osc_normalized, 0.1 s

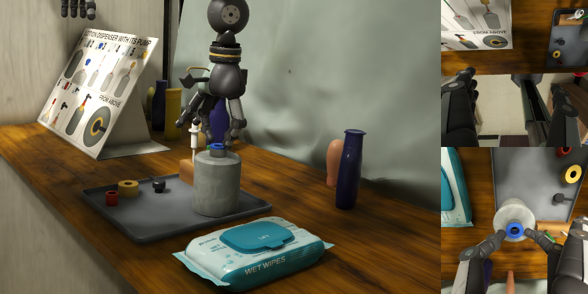R 572 -155 155, 0 3 -100, -21 98 3, 31, tips 0 -24 145, 23 99 132, 0 24 147, -23 99 132. L 418 246 374, 0 0 -100, 0 -100 0, 126, tips 0 76 145, 23 -74 147, 0 -74 147, -23 -74 147. Base. Camera 93 -951 389, 50 83 -26, 86 -51 5

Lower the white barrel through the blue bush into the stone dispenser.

[0.001, 0.012, 0.008, 0.000, 0.000, 0.000, 0.52, 0.000, 0.000, 0.000, 0.000, 0.000, 0.000, 0.000, 0.000, 0.000, 0.000, 0.000, 0.000, 0.000, 0.000, 0.000, 0.000, 0.000, 0.000, -1.00, 0.000, 0.000, 0.000, 0.000, 0.000, 0.000, 0.000, 0.000, 0.000, 0.000, 0.000, 0.000, 0.000, 0.000, 0.000]
